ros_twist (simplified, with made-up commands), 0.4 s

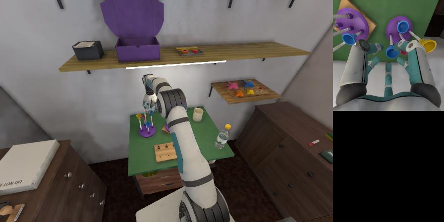R 749 -56 1035, 0 0 -100, 91 42 0, 48, tips 0 -32 146, 31 -10 147, 18 26 147, -19 26 147, -30 -10 146. Base. Camera 21 152 1669, 69 -31 -66, -42 -91 0

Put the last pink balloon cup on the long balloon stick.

twist: {linear: {x: -0.161, y: -0.090, z: 0.015}, angular: {x: 0.00, y: 0.00, z: 0.20}}
gripper: {position: 0.048}
thumb: {thumb_x: 0.000, thumb_y: 0.000, thumb_z: 0.000}
index: {index_x: 0.000, index_y: 0.000, index_z: 0.000}
middle: {middle_x: 0.000, middle_y: 0.000, middle_z: 0.000}
ring: {ring_x: 0.000, ring_y: 0.000, ring_z: 0.000}
little: {little_x: 0.000, little_y: 0.000, little_z: 0.000}
cmd_vel: {linear: {x: 0.000, y: 0.000}, angular: {z: 0.000}}
